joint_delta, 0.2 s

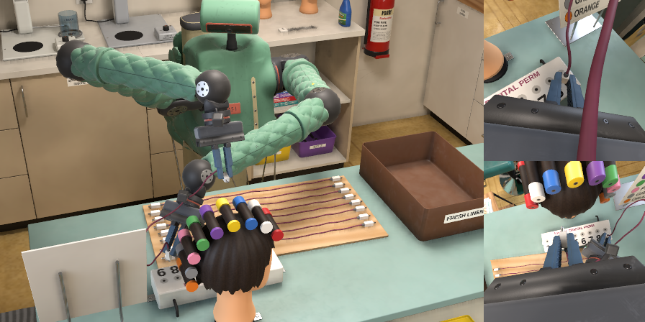R joints -39 135 52 87 -74 73 40, 888 -384 347, 46 -5 -89, -10 -99 0, 12. L joints 104 -14 -99 62 83 -43 34, 849 -522 125, 46 -58 -67, -79 -62 -1, 12. Torso joints 510. Base. Camera 2145 -910 1210, -78 35 -52, 41 91 0

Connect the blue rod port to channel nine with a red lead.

R487512498480501489494488 L489481499465482521507488 B500500500
